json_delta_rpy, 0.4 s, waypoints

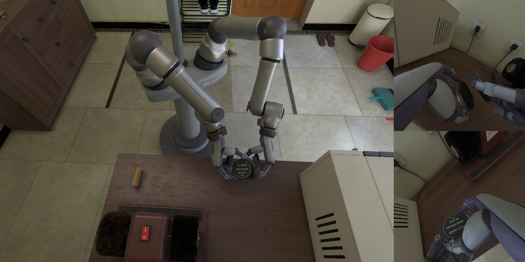R 656 -48 868, 62 63 -46, 36 -75 -56, 37, tips 18 10 137, 26 94 138, 5 31 79, -11 28 70. L 662 -10 824, 5 -83 -55, -99 -11 8, 33, tips 12 -11 137, 26 -90 138, 6 -32 83, -11 -28 73. Camera 844 -299 1618, -47 20 -86, 44 90 -3

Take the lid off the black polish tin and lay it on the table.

{"right": {"position": {"x": 1.6, "y": -2.9, "z": -1.9}, "rotation": {"roll": -0.9, "pitch": 0.3, "yaw": 0.0}, "grip": 0.21, "thumb": {"thumb_x": 6.0, "thumb_y": 41.0, "thumb_z": -9.0}, "index": {"index_x": -4.0, "index_y": -43.0, "index_z": -11.0}, "middle": {"middle_x": 0.0, "middle_y": 0.0, "middle_z": 0.7}, "ring": {"ring_x": 0.1, "ring_y": 0.0, "ring_z": -0.2}}, "left": {"position": {"x": 7.6, "y": -2.5, "z": -3.3}, "rotation": {"roll": 1.6, "pitch": -0.1, "yaw": 0.0}, "grip": 0.17, "thumb": {"thumb_x": 9.7, "thumb_y": -40.9, "thumb_z": -9.9}, "index": {"index_x": -4.0, "index_y": 42.0, "index_z": -13.0}, "middle": {"middle_x": 0.0, "middle_y": 0.2, "middle_z": -5.1}, "ring": {"ring_x": 0.0, "ring_y": 0.0, "ring_z": -3.0}}}
